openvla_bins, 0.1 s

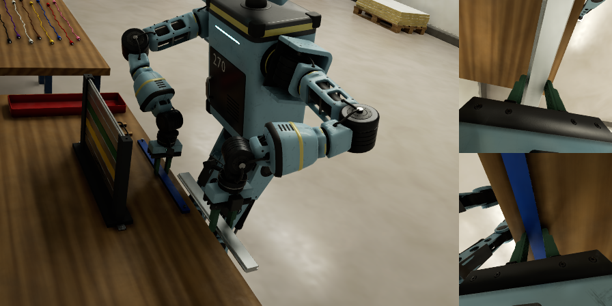R -248 66 1692, -21 85 49, -86 8 -50, 28. L -22 182 1186, -20 85 49, 86 -9 51, 38. Base. Camera 946, 20 -85 -49

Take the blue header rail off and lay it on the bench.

128 127 127 128 128 128 92 128 128 128 128 128 128 0 128 128 128
